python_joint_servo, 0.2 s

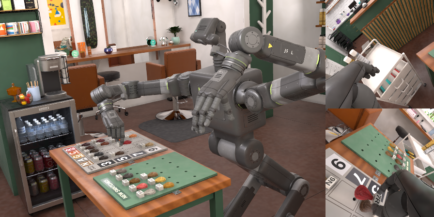R joints 82 61 -70 104 113 -74 -50, 436 -212 919, 1 0 -100, 1 100 0, 9, tips 15 31 124, 16 64 126, 7 45 63, -10 41 57, -22 41 51. L joints 2 111 30 98 105 -76 19, 440 433 1148, 0 0 -100, -100 0 0, 96, tips 15 12 123, 21 -106 124, 4 -106 125, -13 -107 122, -28 -104 102. Torso joints 226. Base. Camera 1007 1127 1430, -50 -83 -26, -84 53 -8
right.servo_j([1.429, 1.064, -1.214, 1.819, 1.968, -1.296, -0.868])
right.gripper.move(0.009)
right.move_thumb(0.015, 0.031, 0.124)
right.move_index(0.016, 0.064, 0.126)
right.move_middle(0.007, 0.045, 0.063)
right.move_ring(-0.010, 0.041, 0.057)
right.move_little(-0.022, 0.041, 0.051)
left.servo_j([0.043, 1.943, 0.522, 1.715, 1.826, -1.319, 0.331])
left.gripper.move(0.096)
left.move_thumb(0.015, 0.012, 0.123)
left.move_index(0.021, -0.106, 0.124)
left.move_middle(0.004, -0.106, 0.125)
left.move_ring(-0.013, -0.107, 0.122)
left.move_little(-0.028, -0.104, 0.102)
torso.move(0.226)
base.move(0.000, 0.000, 0.000)

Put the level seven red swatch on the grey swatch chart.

right.servo_j([1.426, 1.217, -1.215, 1.767, 2.062, -1.372, -1.056])
right.gripper.move(0.000)
right.move_thumb(0.017, 0.047, 0.119)
right.move_index(0.018, 0.047, 0.120)
right.move_middle(0.007, 0.044, 0.063)
right.move_ring(-0.010, 0.042, 0.057)
right.move_little(-0.021, 0.042, 0.051)
left.servo_j([0.044, 1.944, 0.523, 1.714, 1.827, -1.321, 0.331])
